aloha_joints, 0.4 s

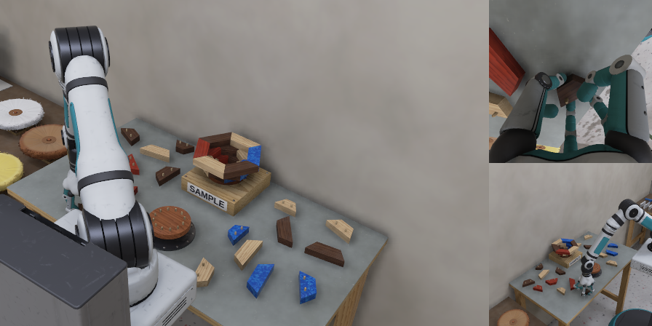R joints -53 46 104 0 30 -91, 371 419 20, 0 0 -100, -81 58 0, 41, tips 0 -25 151, 26 -8 108, 17 25 149, -17 25 149, -25 -9 108. Torso joints 756. Base. Camera -442 -505 1048, 72 39 -58, 52 -85 8
[-0.931, 0.797, 1.814, 0.003, 0.526, -1.594, 0.26, 0.000, -0.025, 0.151, 0.026, -0.008, 0.108, 0.017, 0.025, 0.149, -0.017, 0.025, 0.149, -0.025, -0.009, 0.108, 0.756, 0.000, 0.000, 0.000]

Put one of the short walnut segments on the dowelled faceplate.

[-0.920, 0.729, 1.843, 0.003, 0.565, -1.575, 0.16, 0.000, -0.021, 0.151, 0.026, -0.008, 0.108, 0.016, 0.022, 0.149, -0.016, 0.022, 0.150, -0.026, -0.009, 0.109, 0.756, 0.000, 0.000, 0.000]
